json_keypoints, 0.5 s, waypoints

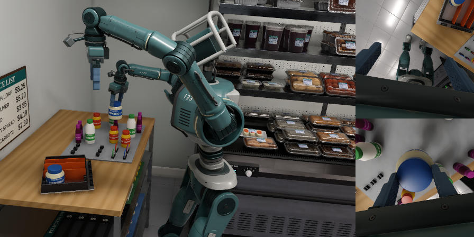R 319 -558 214, 13 -14 -98, -72 -69 1, 56. L 481 123 520, 0 0 -100, 0 -100 0, 110. Base. Camera 573 1338 850, -29 -89 -35, -96 28 7
{"right": {"points": [303.4, -541.0, 331.9, 346.2, -531.8, 214.0, 291.6, -584.4, 214.4]}, "left": {"points": [481.1, 123.0, 640.3, 481.1, 58.1, 520.3, 481.1, 188.1, 520.4]}, "base": [0.0, 0.0, 0.000]}

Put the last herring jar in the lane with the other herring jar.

{"right": {"points": [395.4, -380.1, 315.0, 432.4, -358.6, 197.2, 400.0, -422.9, 197.3]}, "left": {"points": [480.9, 123.9, 640.2, 480.9, 58.9, 520.2, 480.9, 188.9, 520.2]}, "base": [-0.1, 0.0, 0.000]}
